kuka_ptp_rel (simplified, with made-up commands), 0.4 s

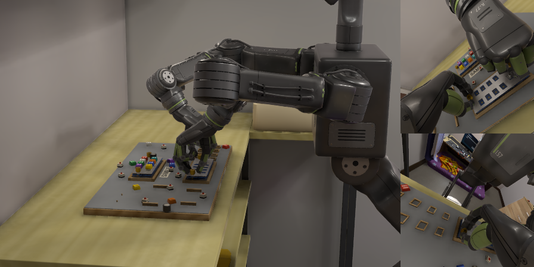R joints 93 20 -100 80 129 -95 -111, 406 -65 54, 0 0 -100, -98 18 0, 12, tips 16 34 123, 23 61 124, 6 61 124, -10 40 64, -21 39 58. L joints 104 33 -110 131 52 -77 101, 405 70 55, 0 0 -100, -100 9 0, 14, tips 15 -32 124, 24 -60 126, 6 -61 125, -10 -40 66, -21 -39 60. Torso joints 341. Base. Camera 174 1693 581, 13 -96 -26, -99 -13 0

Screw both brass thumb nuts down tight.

R: PTP_REL {A1 -0.57, A2 0.25, A3 0.86, A4 0.19, A5 -0.58, A6 -0.14, A7 0.76}
R: GRIP(0.0)
R: SET_thumb({thumb_x -0.1, thumb_y 2.5, thumb_z -1.0})
R: SET_index({index_x 0.0, index_y -2.3, index_z -1.0})
R: SET_middle({middle_x 0.0, middle_y -1.6, middle_z -1.1})
R: SET_ring({ring_x 0.1, ring_y -0.1, ring_z -4.0})
R: SET_little({little_x -0.6, little_y 0.0, little_z -2.7})
L: PTP_REL {A1 -0.49, A2 0.45, A3 0.11, A4 0.47, A5 -1.08, A6 -0.02, A7 -0.40}
L: GRIP(2.6)
L: SET_thumb({thumb_x 0.2, thumb_y -4.6, thumb_z 0.0})
L: SET_index({index_x 0.1, index_y 6.1, index_z -0.1})
L: SET_middle({middle_x 0.0, middle_y 5.6, middle_z 0.1})
